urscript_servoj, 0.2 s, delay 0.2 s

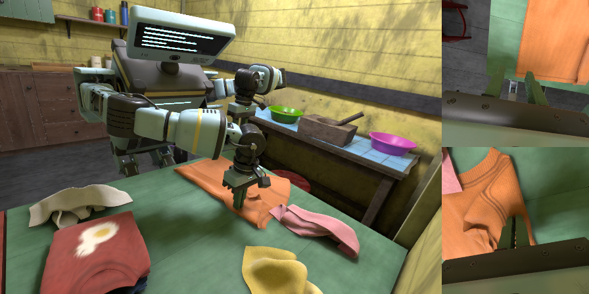R joints 130 6 -99 60 98 -84 54, 625 -25 797, 0 1 -100, -1 -100 -1, 4. L joints 149 46 -95 126 111 -90 79, 403 173 912, 0 0 -100, -1 -100 0, 36. Torso joints 272. Base. Camera 945 -435 1203, -66 63 -41, 65 75 12
servoj([2.2614, 0.1028, -1.7240, 1.0498, 1.7172, -1.4710, 0.9405]) # right
rq_move(246) # right
servoj([2.6071, 0.7974, -1.6639, 2.1942, 1.9328, -1.5717, 1.3729]) # left
rq_move(172) # left
set_torso([0.272])
set_base([0.000, 0.000, 0.0000])

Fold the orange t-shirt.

servoj([2.2617, 0.1465, -1.7228, 1.0988, 1.7101, -1.4702, 0.9459]) # right
rq_move(239) # right
